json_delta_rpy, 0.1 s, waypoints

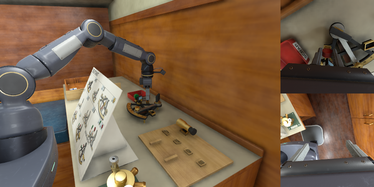R 300 -352 395, 0 0 -100, 0 -100 0, 110. L 559 506 72, 0 1 -100, -24 -97 -1, 29. Base. Camera 365 -324 406, 17 92 -34, 98 -19 -3

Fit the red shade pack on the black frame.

{"right": {"position": {"x": -0.1, "y": -0.4, "z": -0.1}, "rotation": {"roll": 0.0, "pitch": -0.1, "yaw": 0.0}}, "left": {"position": {"x": 0.0, "y": 0.0, "z": -4.0}, "rotation": {"roll": -0.5, "pitch": -0.1, "yaw": 0.0}, "grip": 0.00}, "base": {"forward": -0.1, "left": 0.2, "turn_left": 0.0}}
